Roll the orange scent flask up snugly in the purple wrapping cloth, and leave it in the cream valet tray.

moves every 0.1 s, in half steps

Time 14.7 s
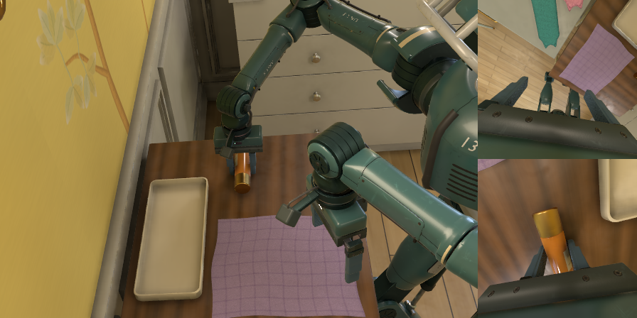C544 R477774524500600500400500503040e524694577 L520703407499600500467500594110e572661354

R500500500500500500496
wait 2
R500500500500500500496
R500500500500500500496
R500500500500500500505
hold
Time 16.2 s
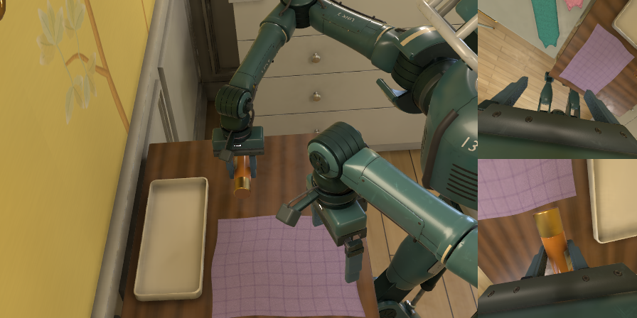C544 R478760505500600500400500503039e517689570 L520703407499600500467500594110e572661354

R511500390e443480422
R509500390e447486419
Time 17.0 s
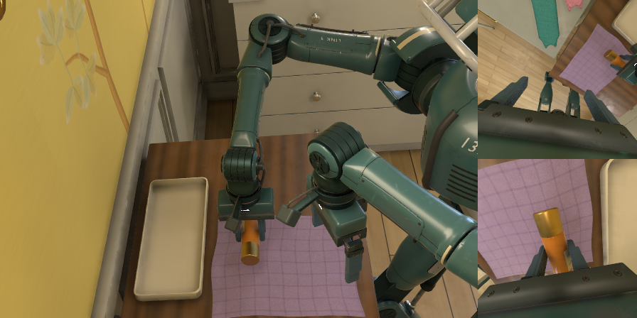C544 R482763461501600501400501503039e499686533 L520703407499600500467500594110e572661354

R505552448
R502552472
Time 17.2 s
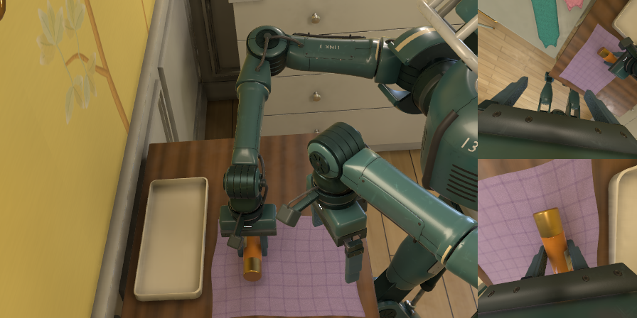C544 R483769456501600500400501503039e497689527 L520703407499600500467500594110e572661354

R501540490
R500522498
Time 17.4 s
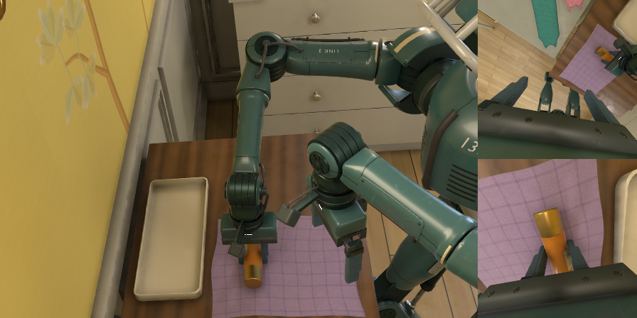C544 R483773456500600500400500503039e497692525 L520703407499600500467500594110e572661354

hold
hold
hold
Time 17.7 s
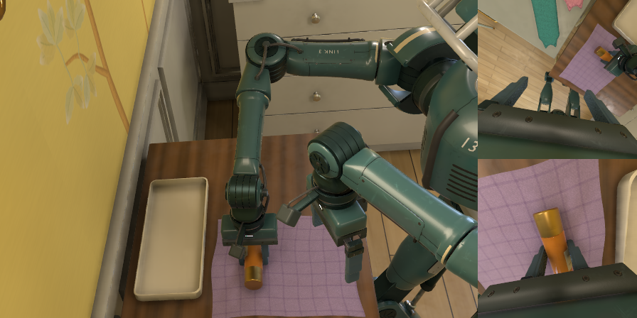C544 R483774456500600500400500503039e497692525 L520703407499600500467500594110e572661354

R500502500500500500516
hold
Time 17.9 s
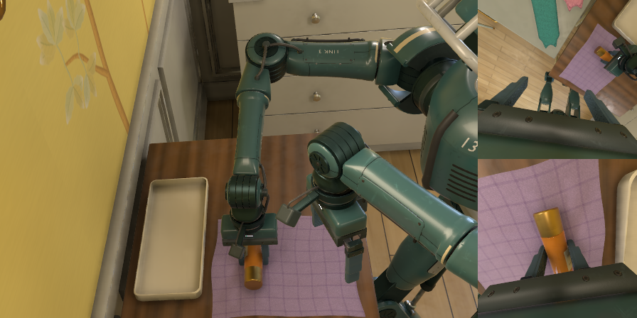C544 R483774456500600500400500503044e497692525 L520703407499600500467500594110e572661354

hold
hold
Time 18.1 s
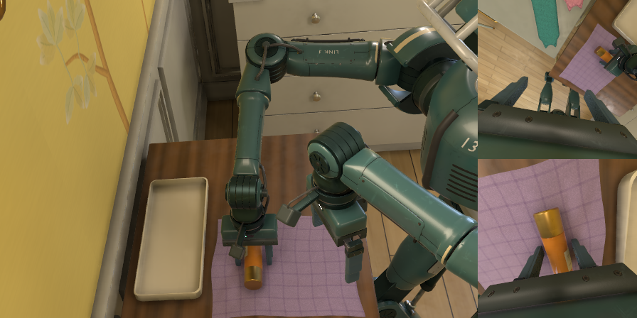C544 R483774456500600500400500503055e497693525 L520703407499600500467500594110e572661354

R500492502
R500476502
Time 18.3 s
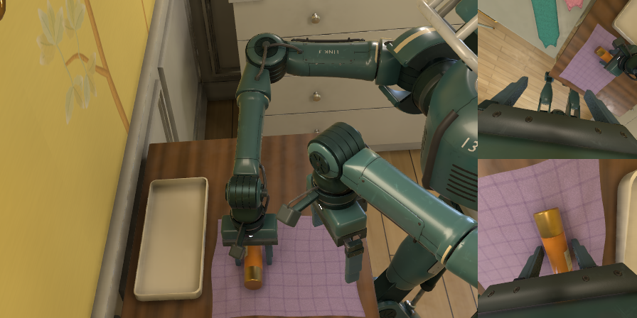C544 R483773456500600500400500503055e497692525 L520703407499600500467500594110e572661354

R500460500
R500450498e504470504
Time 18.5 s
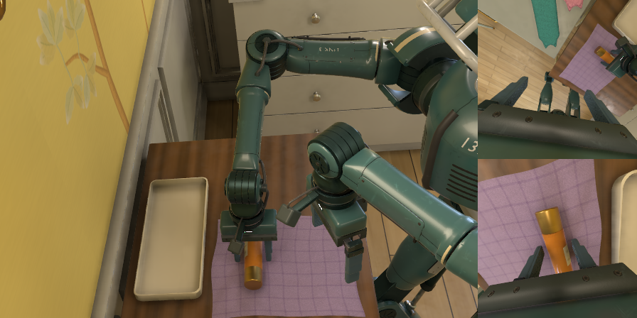C544 R483769456500600500400500503055e497690526 L520703407499600500467500594110e572661354

R492452500e504470502
R476464501
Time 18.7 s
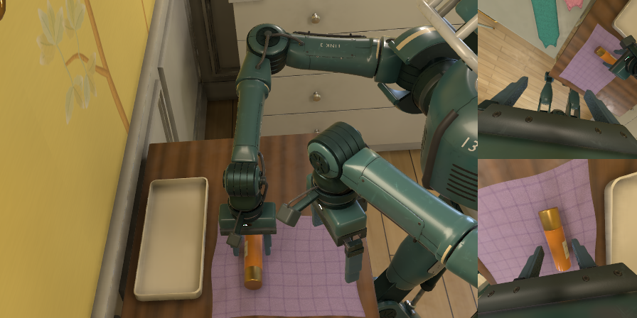C544 R482764456500600500400500503055e497687526 L520703407499600500467500594110e572661354

R458482501500500500491
R442496500
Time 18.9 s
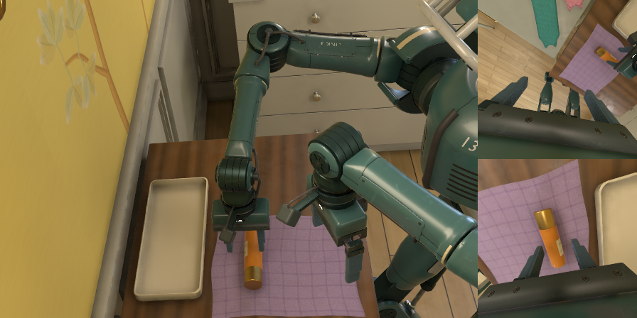C544 R478762456500600500400500503051e497687526 L520703407499600500467500594110e572661354

R436510502500500500482
R438522504
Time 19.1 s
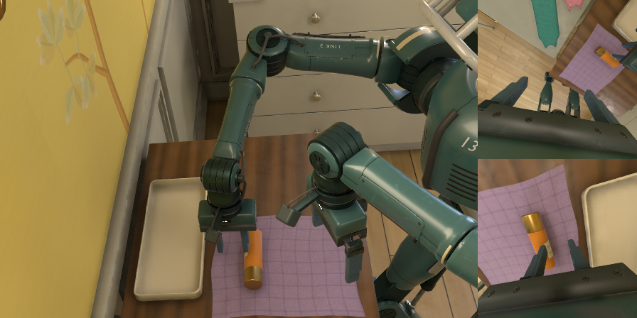C544 R471762456500600500400500503037e497688524 L520703407499600500467500594110e572661354

R448532503500500502489
R464542502
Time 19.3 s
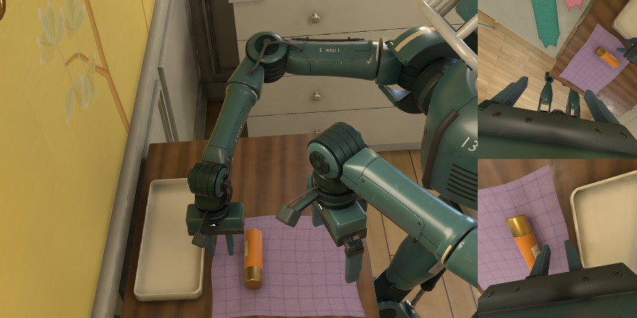C544 R466766456500600500400500503026e497691522 L520703407499600500467500594110e572661354

R482544501
R492538500
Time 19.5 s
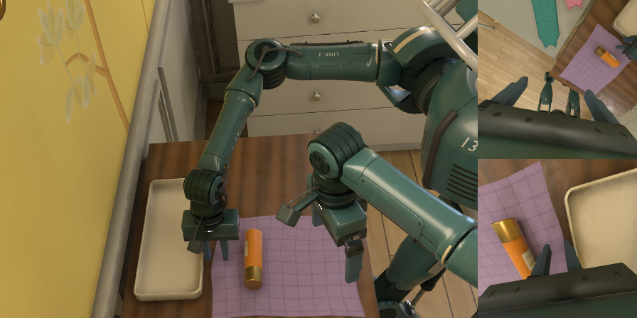C544 R464770456500600500400500503026e496694521 L520703407499600500467500594110e572661354

R498526500
R500512500500500500500
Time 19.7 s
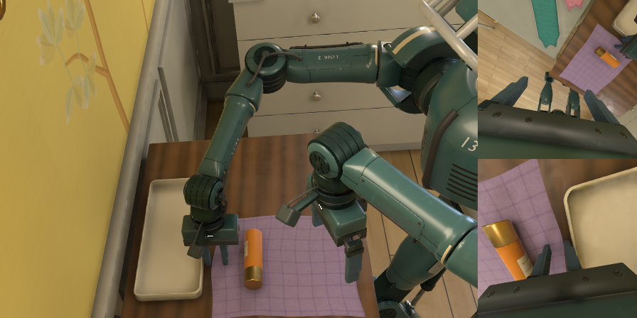C544 R463773456500600500400500503026e496695520 L520703407499600500467500594110e572661354

hold
hold
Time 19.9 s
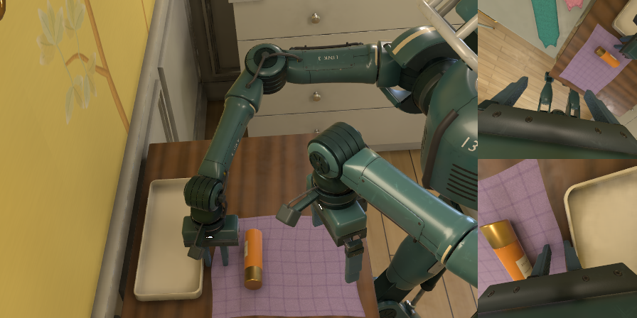C544 R463774456500600500400500503026e496696520 L520703407499600500467500594110e572661354

hold
R502502500
R504506500
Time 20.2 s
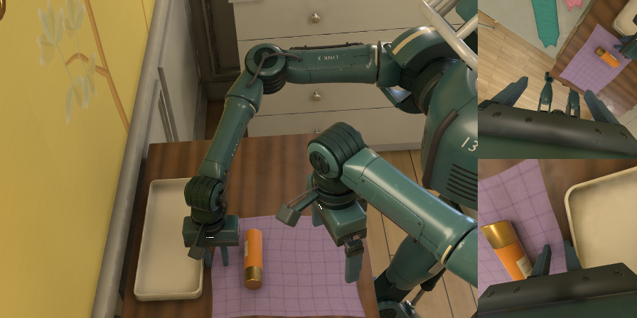C544 R463774456500600500400500503026e496696520 L520703407499600500467500594110e572661354

R504508500
R502508500
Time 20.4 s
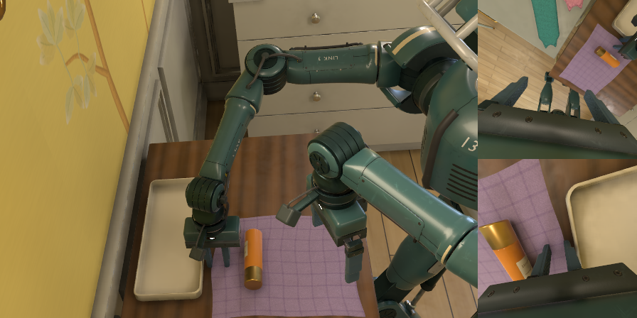C544 R464775456500600500400500503026e496696520 L520703407499600500467500594110e572661354

R500506500
R500508500500500500496
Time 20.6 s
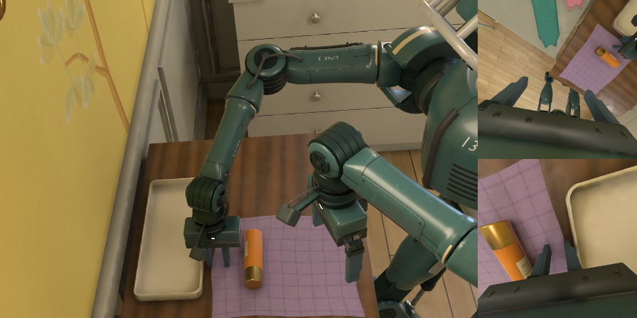C544 R464775456500600500400500503024e496696520 L520703407499600500467500594110e572660354

hold
R500508500500500500496
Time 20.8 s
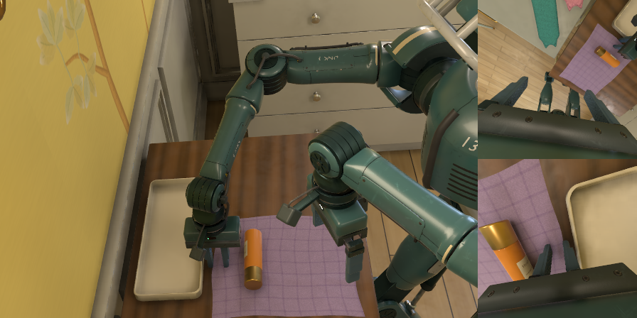C544 R464775456500600500400500503019e496696520 L520703407499600500467500594110e572660354

hold
R500506502500500500496
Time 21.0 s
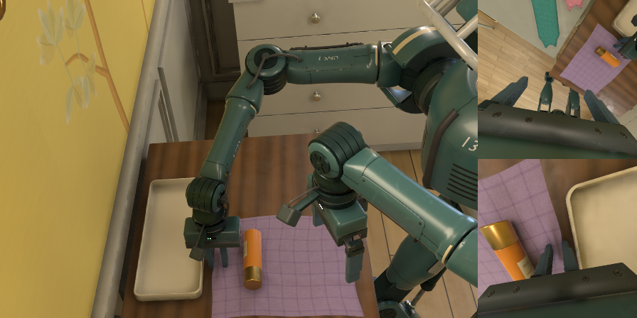C544 R464775456500600500400500503015e496696520 L520703407499600500467500594110e572661354

hold
R498506502502500500497
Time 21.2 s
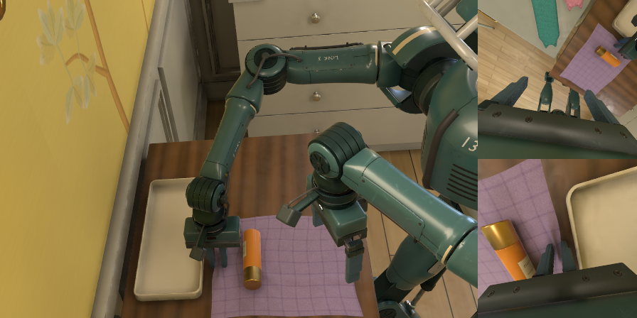C544 R464775456500600499400500503012e496696520 L520703407499600500467500594110e572661354

hold
R500508502500500500497
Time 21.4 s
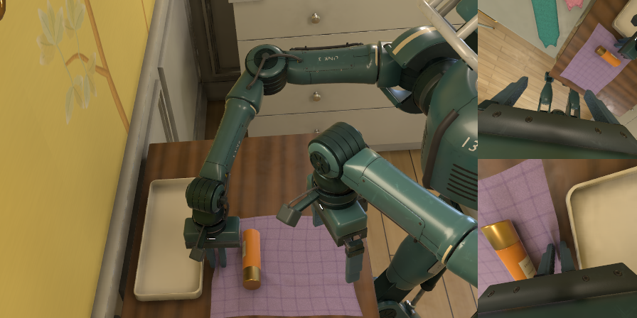C544 R464775456500600500400500503009e496696520 L520703407499600500467500594110e572661354

hold
R500506502500500500497
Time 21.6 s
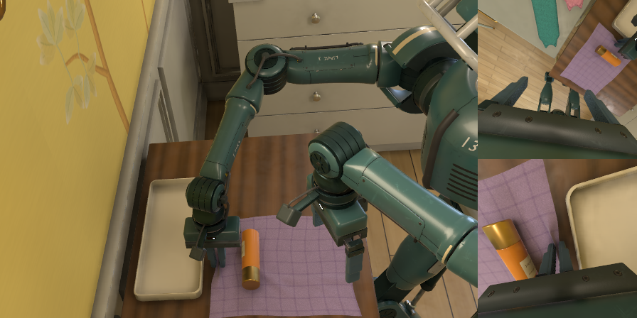C544 R464775456500600499400500503004e496696520 L520703407499600500467500594110e572661354

hold
R500508502502500500497
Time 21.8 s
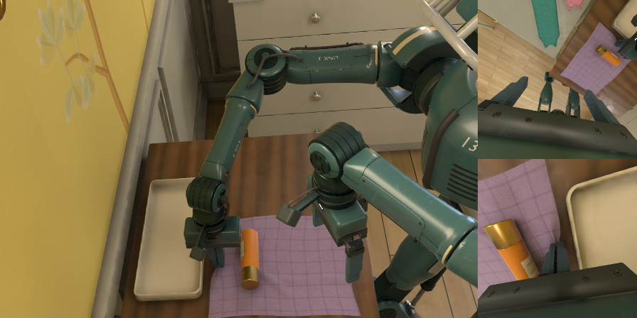C544 R464775456500600500400500503002e496696520 L520703407499600500467500594110e572661354

hold
hold
R498508502500500500505
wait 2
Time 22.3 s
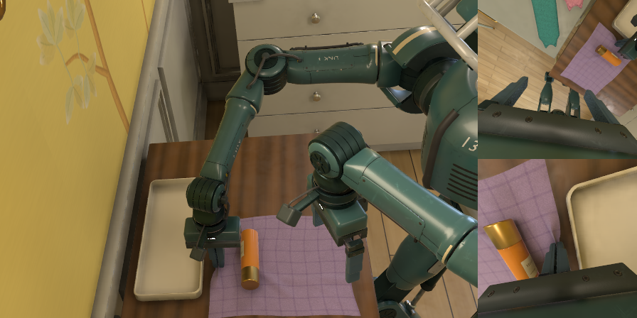C544 R464775456500600500400500503002e496696520 L520703407499600500467500594110e572661354

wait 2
R488492501
R480476503
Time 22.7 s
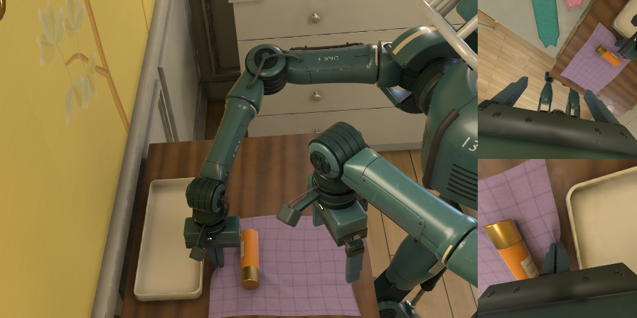C544 R463775456500600500400500503002e496696520 L520703407499600500467500594110e572661354

R496450500
R522438499
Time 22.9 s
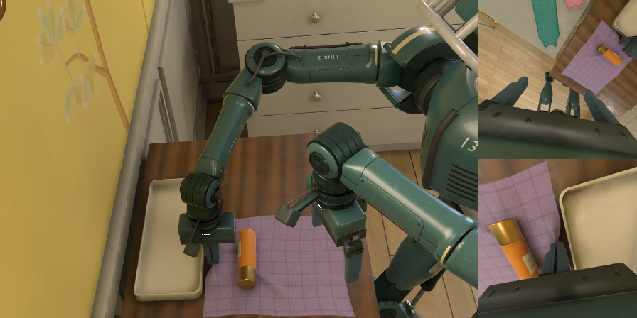C544 R462770456500600500400500503002e496694520 L520704407500600500467500594110e572661354

R542440499500500500500
R552456499
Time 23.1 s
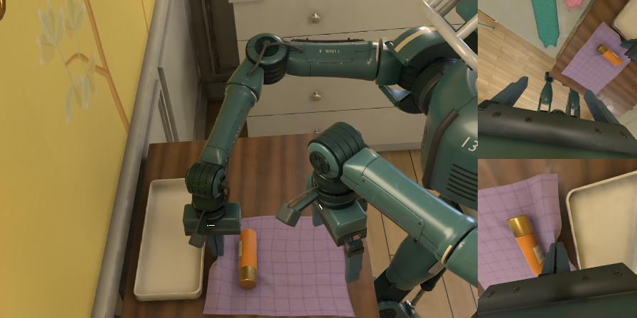C544 R466763456499600500400499503002e497690523 L520703407499600500467500594110e572661354

R562472498500500498500
R570484498
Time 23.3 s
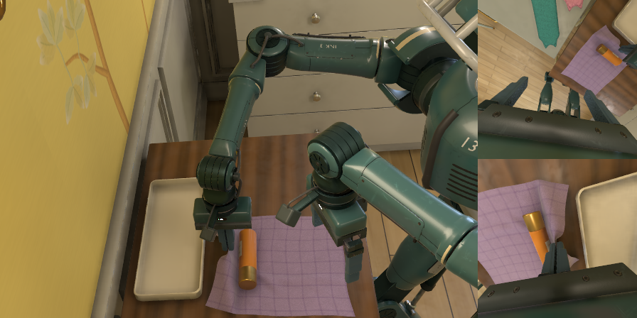C544 R472760456499600500400499503002e497688525 L520703407499600500467500594110e572661354

R576498499
R580510497
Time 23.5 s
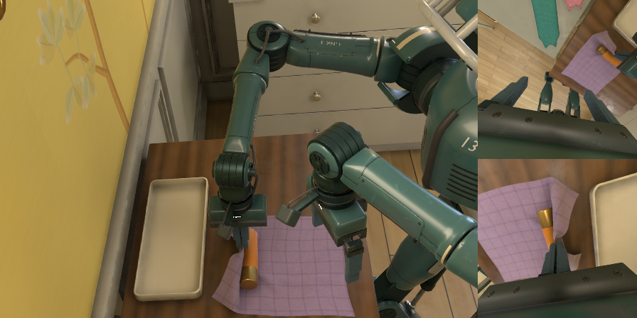C544 R480759456499600500400499503002e498686527 L520703407499600500467500594110e572661354

R576520497e502492504
R568526498
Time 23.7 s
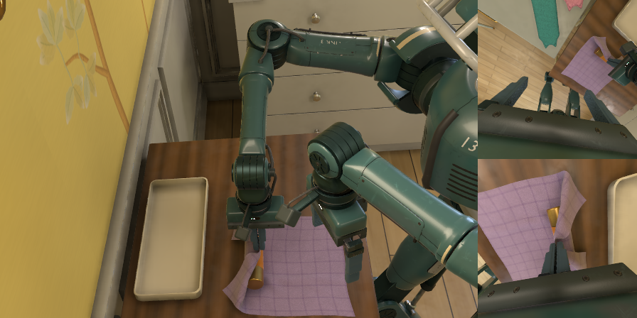C544 R488761456499600500400499503002e498686527 L520703407499600500467500594110e572661354

R554532497
R542540499
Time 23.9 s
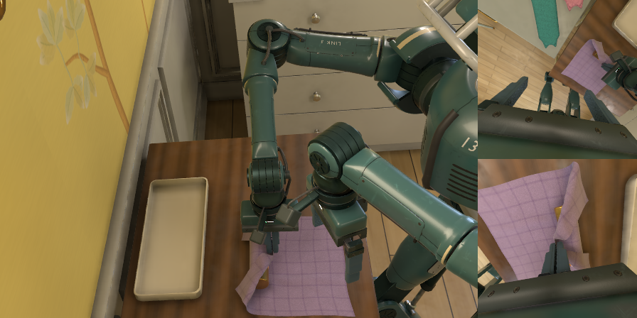C544 R494765456499600500400499503002e498686527 L520703407499600500467500594110e572661354

R522540499
R506536500500500500510
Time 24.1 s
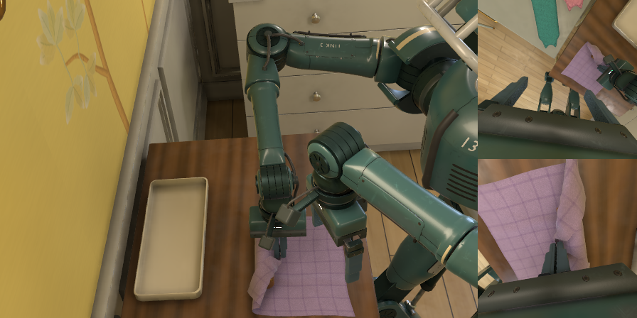C544 R497769455500600500400500503002e497688526 L520703407499600500467500594110e572661354

R504522500500500498508
R508508499500500498514
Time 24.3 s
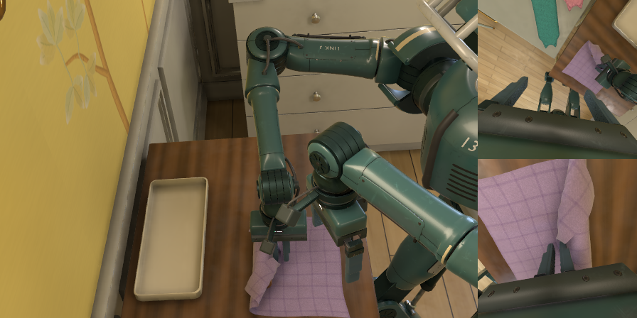C544 R498772456500600500400500503011e497690525 L520703407499600500467500594110e572661354

R512498499
R512490499
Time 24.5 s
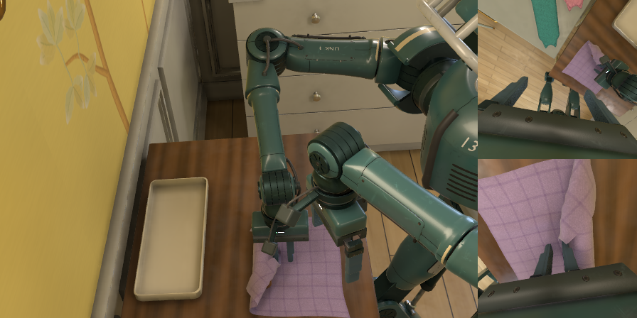C544 R499772455501600500400501503020e497690525 L520703407499600500467500594110e572661354

R508472500
R504456500
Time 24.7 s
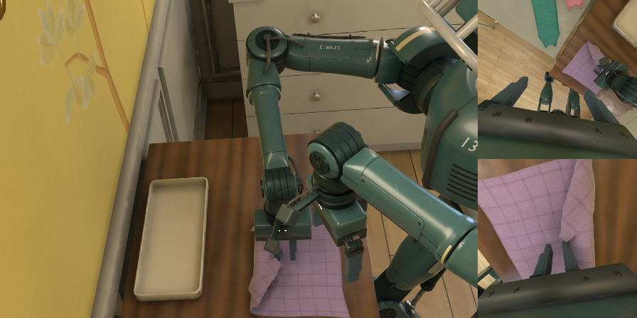C544 R500769455500600500400500503020e497689526 L520703407499600500467500594110e572661354

R494450500
R480458501500500500496
